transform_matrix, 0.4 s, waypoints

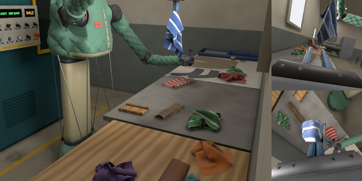R 722 11 1337, 0 0 -100, -88 47 0, 3. L 742 202 1025, 20 -94 27, -98 -21 0, 29. Base. Camera 1350 -1549 1393, -47 82 -32, 86 51 2
right matrix: -0.467 -0.884 -0.003 0.722 -0.884 0.467 0.000 0.011 0.001 0.002 -1.000 1.337; gripper: 0.003
left matrix: -0.056 -0.977 0.204 0.742 0.262 -0.212 -0.941 0.202 0.963 0.001 0.268 1.025; gripper: 0.029
base: 0.000 0.000 0.000

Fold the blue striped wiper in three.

right matrix: -0.638 -0.770 -0.004 0.722 -0.770 0.638 -0.001 0.011 0.004 0.002 -1.000 1.338; gripper: 0.005
left matrix: -0.059 -0.976 0.211 0.747 0.280 -0.219 -0.935 0.183 0.958 0.004 0.286 1.022
